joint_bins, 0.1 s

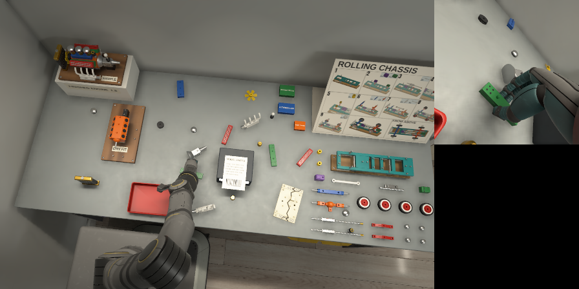R joints 82 32 52 138 25 -12 -61, 401 -135 13, 0 0 -100, 99 -11 0, 16, tips 13 23 105, 18 52 106, 3 51 105. Torso joints 521. Base. Camera 143 -255 1153, 31 3 -95, 11 -99 0

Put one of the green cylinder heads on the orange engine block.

128 126 129 128 129 129 129 0 128 129 128 128 127 128 128 128 128 128 128 128 128
